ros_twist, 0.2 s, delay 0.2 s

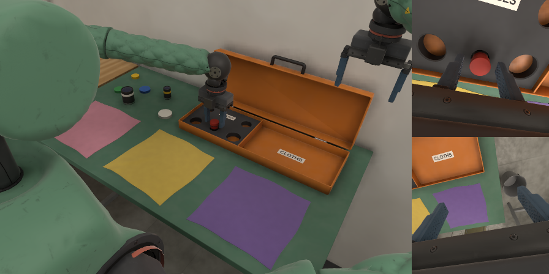R 732 -267 340, 0 0 -100, 0 -100 0, 110. L 750 154 55, 0 0 -100, 0 -100 0, 50. Camera -16 -333 714, 64 44 -63, 57 -82 1

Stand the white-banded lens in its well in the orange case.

right_twist: {linear: {x: 0.000, y: 0.000, z: 0.000}, angular: {x: 0.00, y: 0.00, z: 0.00}}
right_gripper: {position: 0.110}
left_twist: {linear: {x: -0.002, y: 0.069, z: 0.114}, angular: {x: -0.02, y: 0.04, z: 0.00}}
left_gripper: {position: 0.053}
